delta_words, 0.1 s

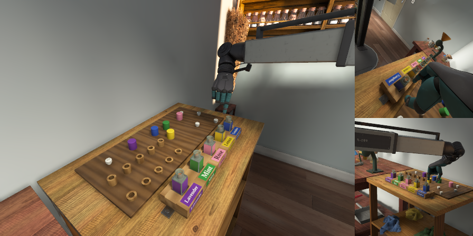R 183 263 590, -3 100 -8, -31 -8 -95, 17, tips 16 24 122, 15 78 123, 7 33 78, -9 30 72, -18 31 63. Camera 367, -1 46 89, 100 2 0

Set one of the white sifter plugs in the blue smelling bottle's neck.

R left 12 down 27 away 36 tipaway 2 cw 8 tipright 1 open 5t500497500i499500500m500502506r500501503l500501504
